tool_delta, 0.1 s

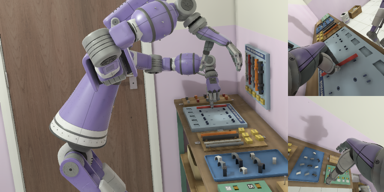R 224 267 1351, 0 100 0, 97 0 -26, 96, tips 15 -12 123, 21 106 124, 4 106 125, -13 107 122. L 293 596 2052, 0 100 -1, -3 1 100, 0, tips 15 -36 124, 16 -56 126, 6 -45 63, -10 -43 55. Base. Camera 626, -2 25 97, 100 8 0

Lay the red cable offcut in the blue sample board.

R500500500t500500500 L499499503500500498500t502485495i503515494m500500500r500500500 B500500500
